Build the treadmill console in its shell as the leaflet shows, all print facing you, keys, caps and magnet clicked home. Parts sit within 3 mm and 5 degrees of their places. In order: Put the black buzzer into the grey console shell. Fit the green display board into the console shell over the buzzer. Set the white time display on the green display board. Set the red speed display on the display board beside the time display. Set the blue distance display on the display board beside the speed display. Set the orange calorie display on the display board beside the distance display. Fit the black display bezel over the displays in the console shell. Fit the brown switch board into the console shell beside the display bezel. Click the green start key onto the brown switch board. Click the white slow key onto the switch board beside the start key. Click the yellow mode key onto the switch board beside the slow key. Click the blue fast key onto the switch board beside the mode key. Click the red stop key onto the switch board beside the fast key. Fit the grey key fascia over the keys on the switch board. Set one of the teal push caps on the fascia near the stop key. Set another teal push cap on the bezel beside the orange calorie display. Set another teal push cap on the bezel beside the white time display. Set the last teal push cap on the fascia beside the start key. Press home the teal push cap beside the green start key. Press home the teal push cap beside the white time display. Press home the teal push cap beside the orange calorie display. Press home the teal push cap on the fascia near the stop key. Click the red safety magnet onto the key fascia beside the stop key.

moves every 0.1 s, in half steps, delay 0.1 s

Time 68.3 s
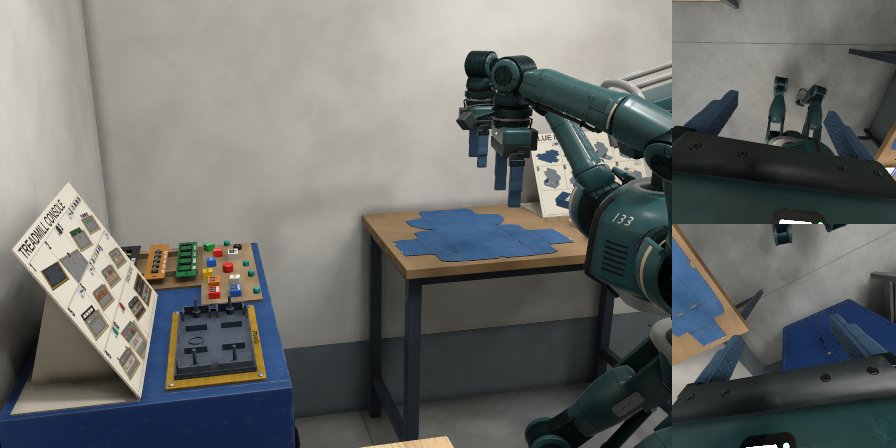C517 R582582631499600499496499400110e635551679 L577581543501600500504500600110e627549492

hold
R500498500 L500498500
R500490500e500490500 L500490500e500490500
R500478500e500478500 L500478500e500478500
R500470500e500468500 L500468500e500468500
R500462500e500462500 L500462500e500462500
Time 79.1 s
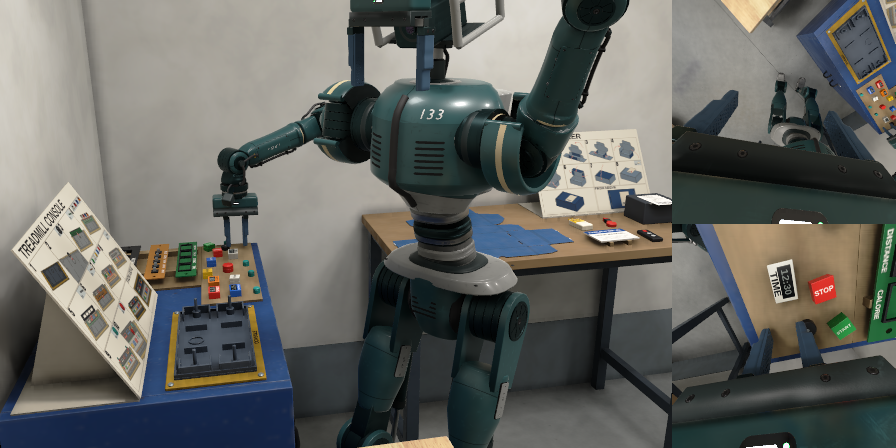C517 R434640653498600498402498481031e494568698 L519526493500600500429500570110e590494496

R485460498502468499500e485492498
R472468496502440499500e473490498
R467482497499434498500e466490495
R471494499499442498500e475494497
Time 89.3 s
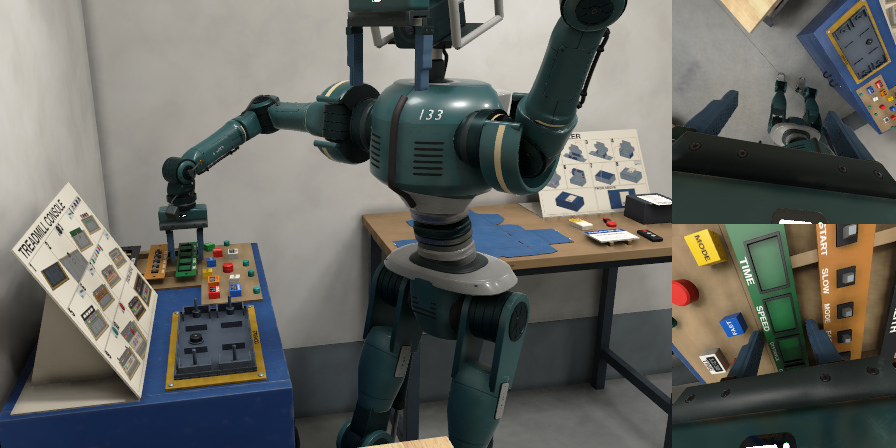C517 R408639628500600499402500482055e455560682 L519526493501600500429500570110e590494496

R500500500500500500487
hold
hold
hold
hold
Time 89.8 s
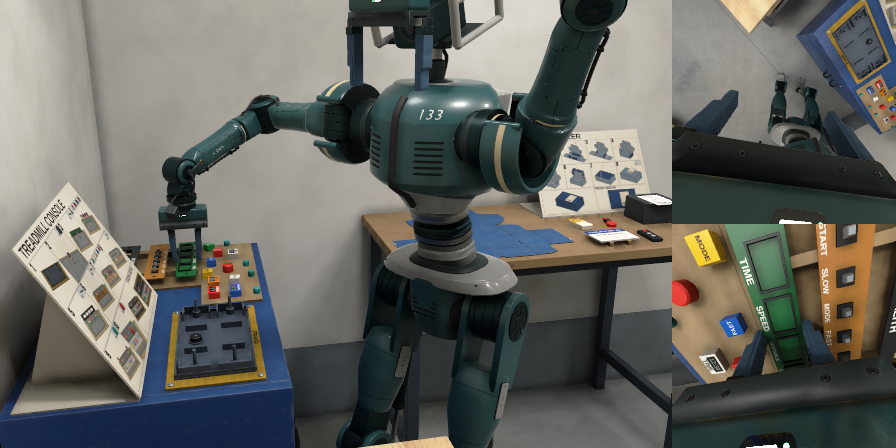C517 R408639628500600499402500482046e455560682 L519526493501600500429500570110e590494496

hold
R500486500
R499462498
R505448481
R511446453
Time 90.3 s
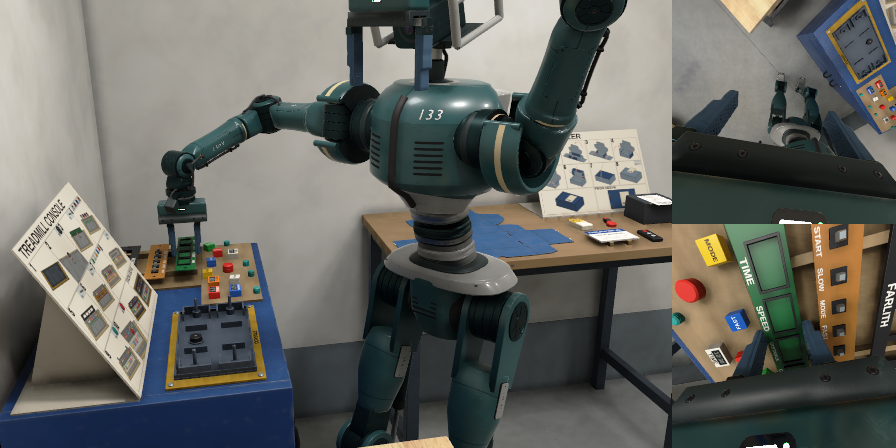C517 R408634627500600499402500482046e456560683 L519526493501600500429500570110e590494496

R516462427
R520482407
R523498401
R524500398
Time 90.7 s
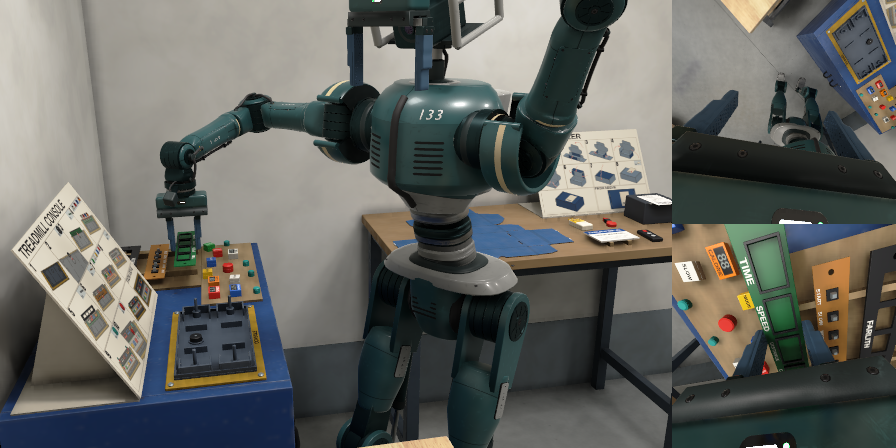C517 R412627610500600499402500482046e450559677 L519526493501600500429500570110e590494496

R526500397e445484430
R526500397e447480422 Le502498499
R524502398e451480417
R523500401e457486416
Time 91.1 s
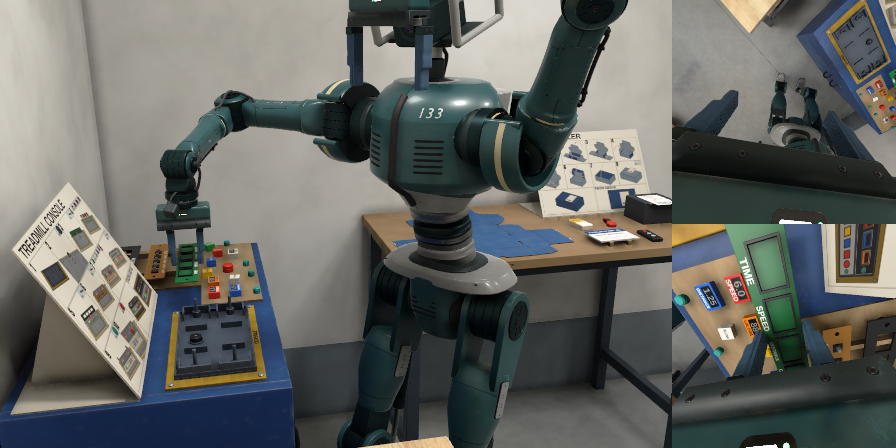C517 R418627587500600500402500482046e437555661 L519526493501600500429500570110e590494496

R525498400e463488410
R525500400e469490404
R526500397e475494403
R526500397e483494400
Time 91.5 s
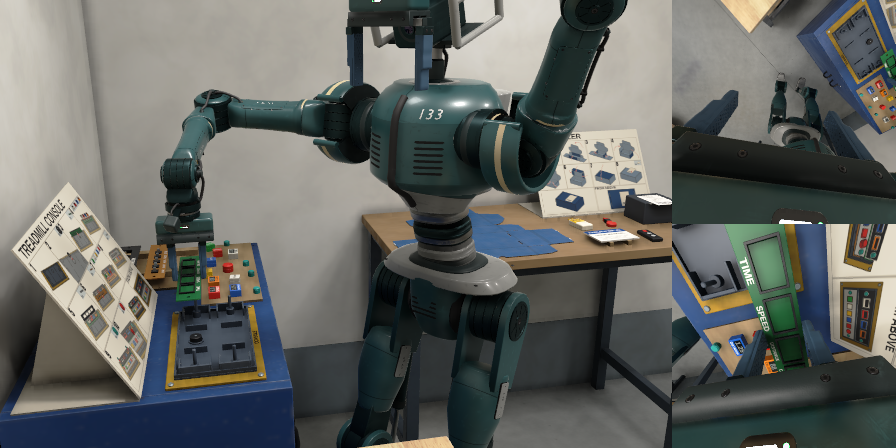C517 R424627565500600500402500482046e429552640 L519526493501600500429500570110e590494496

R525500400
R523500401
R525500400
R524500398
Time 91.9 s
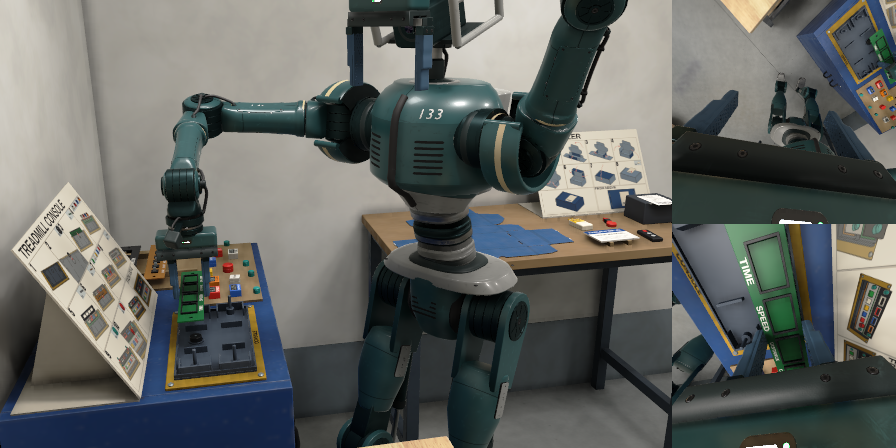C517 R430627543500600500402500482046e427552618 L519526493501600500429500570110e590494496

R522504414
R518512435
R509514461
R502508485
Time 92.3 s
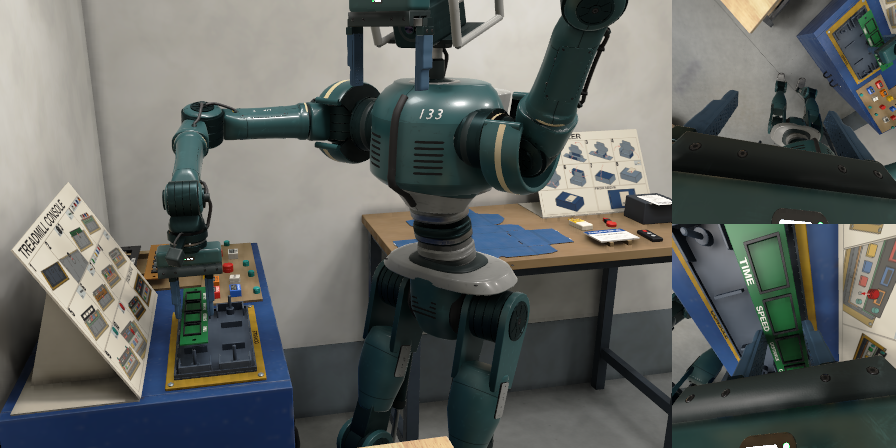C517 R434629526500600500402500482046e430554599 L519526493501600500429500570110e590494496

hold
hold
hold
hold
R498506501
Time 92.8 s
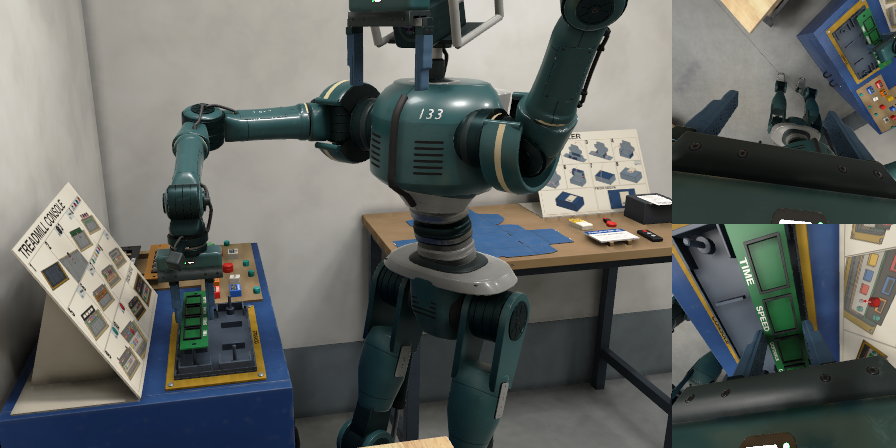C517 R434630525500600500402500482046e430555597 L519526493501600500429500570110e590494496

R497512499
R497516499
R500518500
R500524500
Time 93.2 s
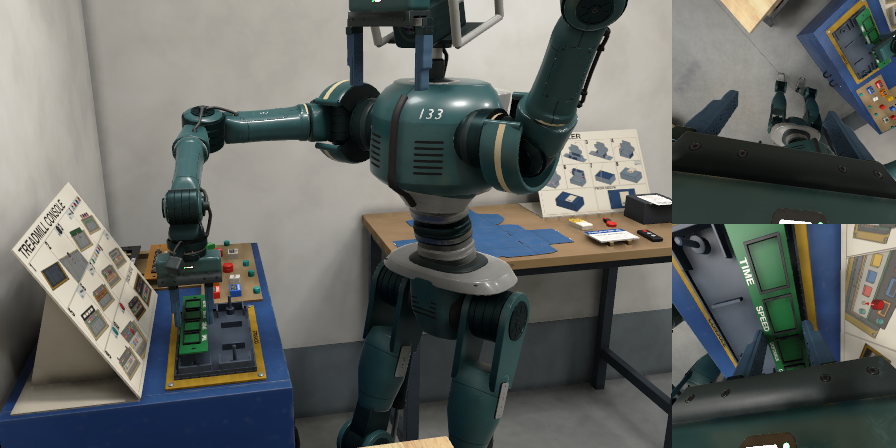C517 R434632525500600500402500482046e430556597 L519526493501600500429500570110e590494496

R500528500
R500524500
R500516500
R500508500
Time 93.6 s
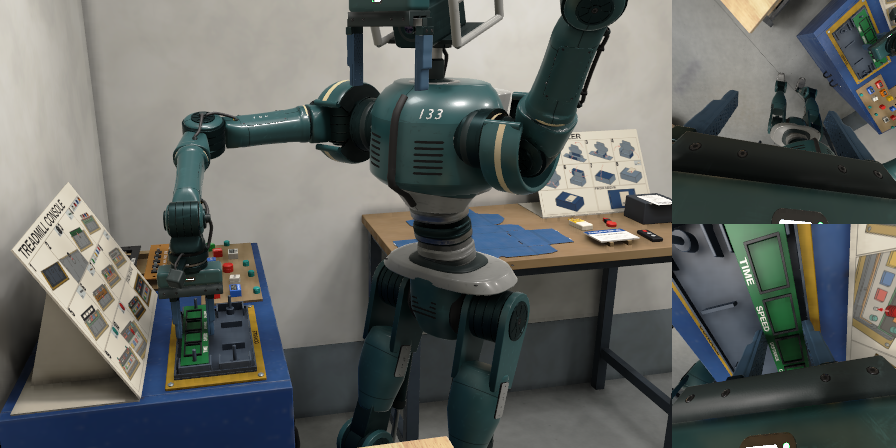C517 R434638525500600500402500482046e431559596 L519526493501600500429500570110e590494496

hold
hold
R500500500501500497510
R500500500502500499508e501494494
R500502500500500500500
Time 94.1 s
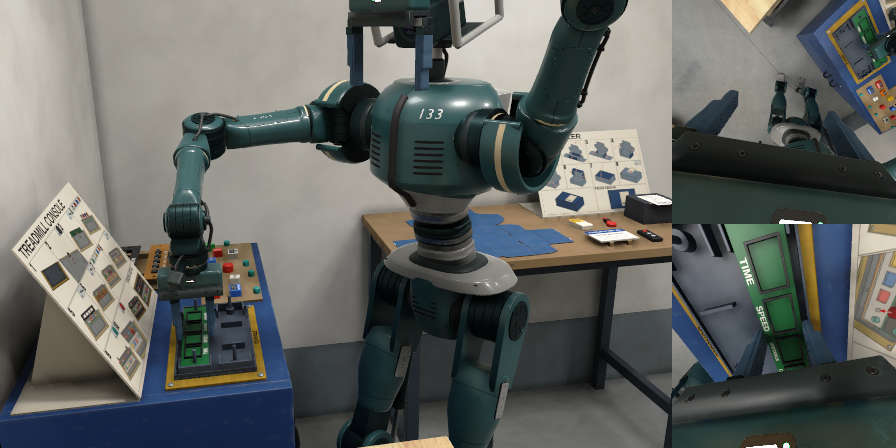C517 R434638525501600500402501482048e431559596 L519526493501600500429500570110e590494496

hold
R500486500
R500462500
R500448514500494500500
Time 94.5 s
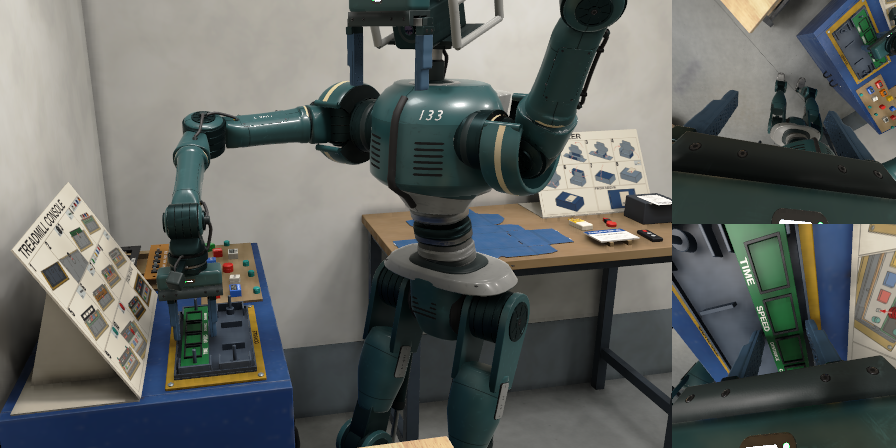C517 R434637524501600500402501482054e431558596 L519526493501600500429500570110e590494496

R499446540500484500500
R500460568500474500500
R500482592500466500500
R501498600500462500500
